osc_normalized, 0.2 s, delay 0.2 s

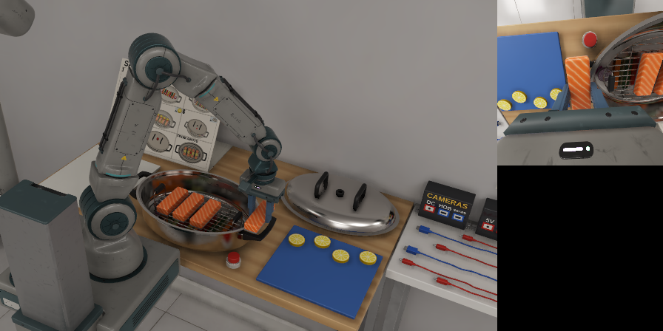R 328 -283 124, 0 0 -100, 5 100 0, 38. Base. Camera -764 -697 1067, 77 32 -56, 41 -91 4

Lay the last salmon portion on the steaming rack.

[0.040, 0.258, -0.016, 0.000, 0.000, 0.000, 0.39, 0.000, 0.000, 0.000]
